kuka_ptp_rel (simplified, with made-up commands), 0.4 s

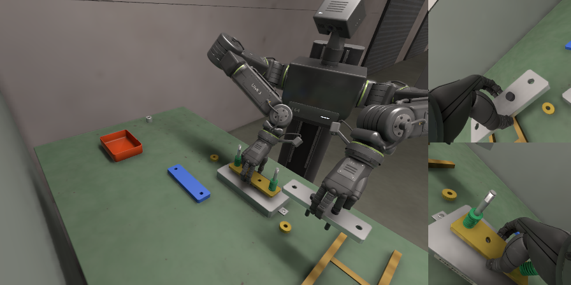R joints 116 23 -124 112 67 -71 113, 520 -76 900, -1 -1 -100, 95 -30 0, 43, tips 13 11 105, 20 67 105, 5 67 105, -8 34 53, -17 33 47. L joints 112 32 -108 81 89 -55 35, 645 120 1009, 0 0 -100, -95 30 0, 43, tips 13 -11 105, 21 -67 106, 6 -67 105, -8 -36 47, -18 -35 42. Torso joints 639. Camera 1062 68 1368, -74 -40 -54, -51 86 7

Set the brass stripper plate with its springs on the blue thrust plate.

R: PTP_REL {A1 0.95, A2 0.35, A3 0.62, A4 0.71, A5 0.92, A6 -0.63, A7 -0.31}
R: GRIP(28.3)
R: SET_thumb({thumb_x -0.2, thumb_y 0.3, thumb_z -1.0})
R: SET_index({index_x 0.5, index_y -0.3, index_z -0.9})
R: SET_ring({ring_x 0.1, ring_y 0.0, ring_z -2.1})
R: SET_little({little_x -0.4, little_y -0.2, little_z -2.1})
L: PTP_REL {A1 0.15, A2 0.16, A3 -0.02, A4 0.36, A5 -0.11, A6 -0.02, A7 0.23}
L: GRIP(28.2)
